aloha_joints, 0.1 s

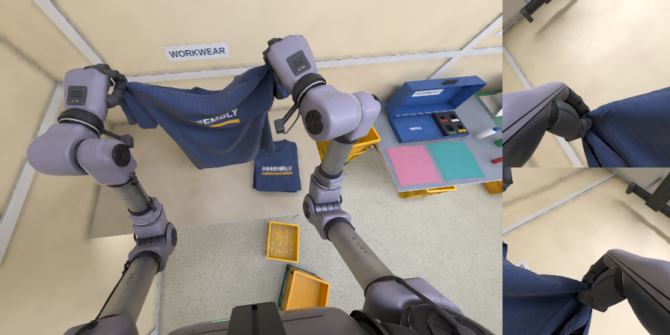R joints 35 1 122 -162 70 158, 598 -100 711, 79 6 -61, 54 39 74, 1, tips 15 39 124, 21 55 125, 5 56 125, -11 50 122, -29 51 109. L joints 28 9 128 9 -69 -1, 598 285 681, 77 0 -64, -64 12 -76, 0, tips 15 -49 121, 22 -60 126, 5 -58 125, -11 -53 122, -29 -54 109. Torso joints 798. Base. Camera 216 -6 1005, 36 -4 -93, -11 -99 0
[0.489, 0.155, 2.241, 0.164, -1.204, -0.023, 0.00, 0.015, -0.049, 0.121, 0.022, -0.060, 0.126, 0.005, -0.058, 0.125, -0.011, -0.053, 0.122, -0.029, -0.054, 0.109, 0.612, 0.018, 2.134, -2.821, 1.229, 2.752, 0.01, 0.015, 0.039, 0.124, 0.021, 0.055, 0.125, 0.005, 0.056, 0.125, -0.011, 0.050, 0.122, -0.029, 0.051, 0.109, 0.798, 0.000, 0.000, 0.000]

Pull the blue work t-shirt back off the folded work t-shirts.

[0.489, 0.155, 2.241, 0.164, -1.203, -0.023, 0.00, 0.022, -0.080, 0.099, 0.020, -0.035, 0.114, 0.005, -0.045, 0.119, -0.011, -0.053, 0.122, -0.030, -0.054, 0.109, 0.612, 0.018, 2.134, -2.821, 1.229, 2.753, 0.00, 0.015, 0.042, 0.123, 0.021, 0.053, 0.124, 0.005, 0.054, 0.125, -0.011, 0.050, 0.122, -0.029, 0.051, 0.109, 0.798, 0.000, 0.000, 0.000]
